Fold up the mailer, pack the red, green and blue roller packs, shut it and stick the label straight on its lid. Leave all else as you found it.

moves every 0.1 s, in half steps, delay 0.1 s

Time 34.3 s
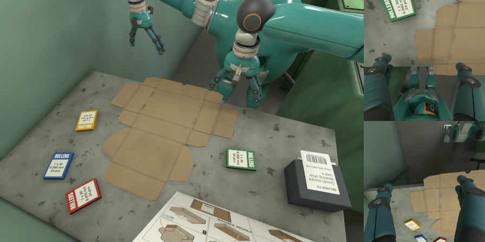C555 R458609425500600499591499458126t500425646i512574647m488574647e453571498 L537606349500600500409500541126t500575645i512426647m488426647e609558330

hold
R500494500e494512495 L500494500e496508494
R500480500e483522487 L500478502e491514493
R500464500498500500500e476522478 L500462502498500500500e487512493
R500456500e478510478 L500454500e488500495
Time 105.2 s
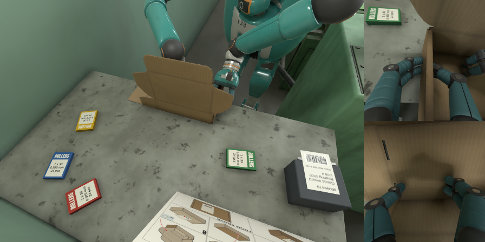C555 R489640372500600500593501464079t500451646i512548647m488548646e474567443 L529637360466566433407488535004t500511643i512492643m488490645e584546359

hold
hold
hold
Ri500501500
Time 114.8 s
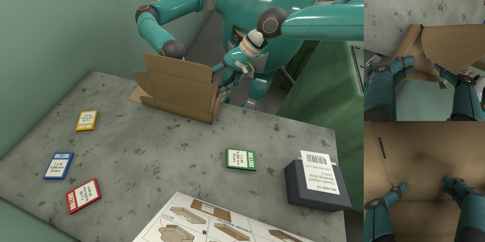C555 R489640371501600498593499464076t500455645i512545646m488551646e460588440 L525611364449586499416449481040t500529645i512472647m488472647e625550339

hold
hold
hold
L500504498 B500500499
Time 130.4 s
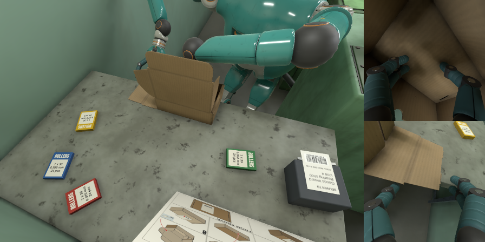C555 R454642413467566433406469515103t500439645i512560647m488559647e463572519 L507641373501600501408501461063t500540646i512461646m488461646e569560339

R488478479501498494500 Li500501502
R493470491499500488500
R498472496500504472500 L502526500t500498500
R502480498498506454500
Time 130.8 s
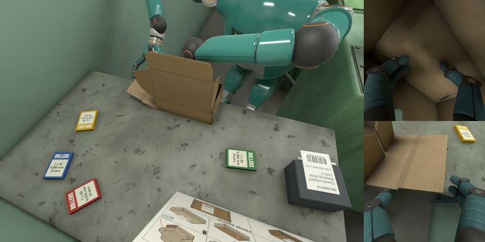C555 R453638409473569433404476514105t500437645i512560647m488559647e462572518 L507641373501600501408501461062t500541646i512461647m488461647e569560339

R510484495497506446500t500502501
R518486495497508446500t500505501i500497500m500497500
R522488494496508448500t500507501i500495501m500496501
R521490492496508454500t500514501i500489501m500490501
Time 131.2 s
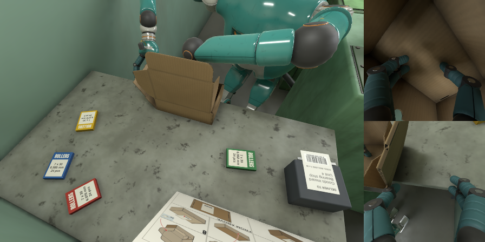C555 R456634409496573432403513519099t500442646i512559647m488558647e463568519 L507641373501600501408501461062t500540646i512461647m488461647e569560339

R513490493501506464500t500522500i500482501m500482501
R507486491506504473500t500523498i500480500m500480500 Li500500501
R499482490511500483500t500522496i500481498m500480498
R495478488513498489500i500486497m500486497
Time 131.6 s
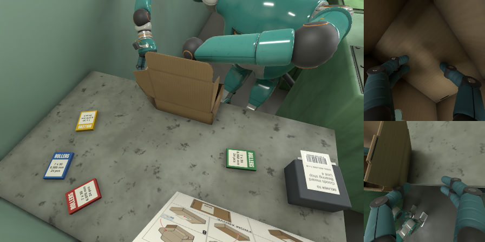C555 R460631408511573433409535523055t500467646i512539648m488539648e463569518 L507641373501600501408501461062t500540646i512461647m488461647e569560339

R491476489515496491500t500477500i500512499m500512499
R489474487515496493500t500483502i500503500m500503500
R491472483516498497500t500475501i500510501m500510501
R492472481518498499500t500487499i500502500m500503500
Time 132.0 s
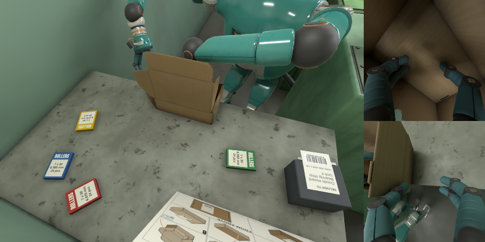C555 R458626405518579441411538524064t500458646i512539646m488539646e460571513 L507641373501600501408501461062t500540646i512461647m488461647e569560339

R494470476518498500500t500488499i500504500m500505500 Lm500500501
R494468470518500502500t500500499i500499500m500499500
R493468466518500504500t500506500
R497470466518500504500t500508501
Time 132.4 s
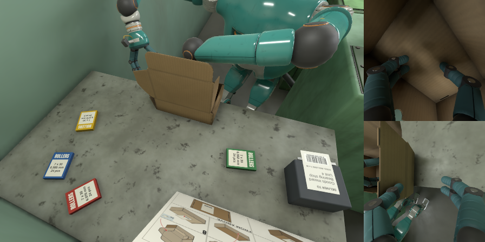C555 R457619400518586452410534528076t500449645i512542647m488542647e456574503 L507641373501600501408501461062t500540646i512461647m488461647e569560339

R509472463518500504500t500507501
R517474462517500507500t500505500
R514486475510500505500t500504500i500496500m500496500
Rt500509499i500492499m500492499
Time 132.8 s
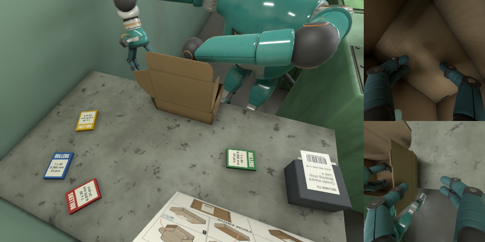C555 R460613393515592463409527531065t500459645i512540647m488540647e453575489 L507641373501600501408501461062t500540645i512461647m488461647e569560339

R498502498t500499500i500501500m500501500 Lt500498499
Rt500497500i500503500m500503500
hold
Rt500496500 Lt500499500
